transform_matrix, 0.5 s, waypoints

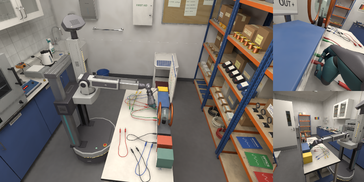R 785 -116 30, 41 -5 -91, -10 -99 0, 0, tips 15 38 104, 20 56 102, 7 33 70, -8 29 65, -17 31 57. Base. Camera 650 -1371 1152, -4 81 -59, 100 6 1
matrix: 0.906 -0.105 0.410 0.785 -0.094 -0.994 -0.047 -0.116 0.413 0.004 -0.911 0.030; gripper: 0.000; thumb: 0.015 0.038 0.104; index: 0.020 0.056 0.102; middle: 0.007 0.033 0.070; ring: -0.008 0.029 0.065; little: -0.017 0.031 0.057
base: 0.000 0.000 0.000

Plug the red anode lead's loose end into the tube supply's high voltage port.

matrix: 0.907 -0.102 0.408 0.779 -0.093 -0.995 -0.042 -0.116 0.410 0.000 -0.912 0.039; thumb: 0.016 0.035 0.105; index: 0.020 0.058 0.102; little: -0.016 0.031 0.058
